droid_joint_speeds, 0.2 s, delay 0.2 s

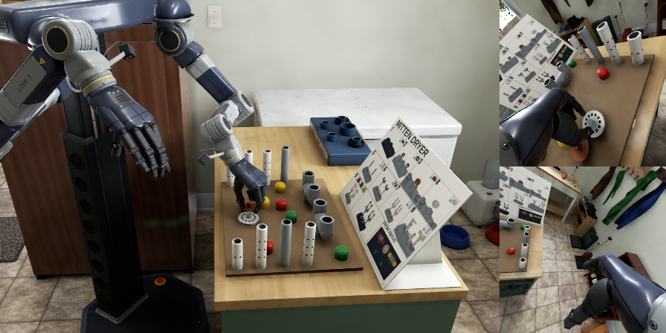R joints 70 79 -47 103 71 -100 19, 464 -363 370, 0 0 -100, 100 0 0, 96, tips 15 -12 123, 21 106 124, 4 106 125, -13 107 122, -28 104 102. L joints 22 40 -84 94 6 -82 67, 477 13 54, 0 0 -100, -100 -2 0, 13, tips 15 -27 125, 15 -67 125, 7 -43 74, -10 -41 66, -22 -39 60. Torso joints 701. Base. Camera 1016 -884 756, -45 75 -48, 86 52 1

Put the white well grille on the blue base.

[0.00, 0.00, 0.00, 0.00, 0.00, 0.00, 0.00, 0.00, 0.000, 0.000, 0.000, 0.000, 0.000, 0.000, 0.000, 0.000, 0.000, 0.000, 0.000, 0.000, 0.000, 0.000, 0.000, 0.02, 0.01, -0.06, -0.03, 0.00, 0.05, 0.04, 0.86, 0.000, 0.000, 0.000, 0.000, 0.000, 0.000, 0.000, 0.000, 0.000, 0.000, 0.000, 0.000, 0.000, 0.000, 0.000, 0.001, 0.000, 0.000, 0.00]
